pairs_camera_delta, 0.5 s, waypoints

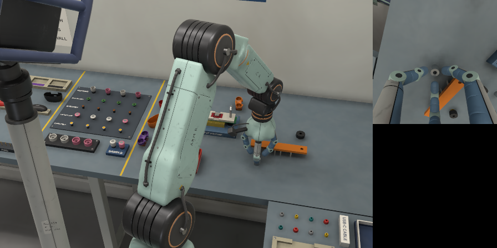R 220 92 1359, 2 76 65, 23 -63 74, 32, tips 0 -24 147, 21 12 147, -21 12 147. Base. Camera 1002, -2 -76 -65

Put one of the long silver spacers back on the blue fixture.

position x=+1 y=+14 z=+12 rotation rx=+0.1 ry=+0.0 rz=+0.0 grip=+1 thumb thumb_x=+0 thumb_y=+0 thumb_z=+0 index index_x=+0 index_y=+0 index_z=+0 middle middle_x=+0 middle_y=+0 middle_z=+0 | base forward=+0 left=+0 turn_left=+0.0
